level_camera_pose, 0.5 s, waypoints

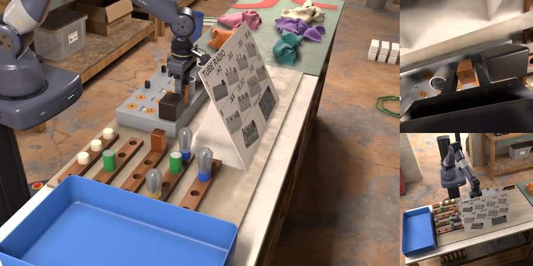R -29 643 1158, 0 100 0, -36 0 -93, 41. Base. Camera 750, 2 57 82, 100 -4 0
R493661539500600500464500407041 B500500500

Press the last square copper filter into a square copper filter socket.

R490642532
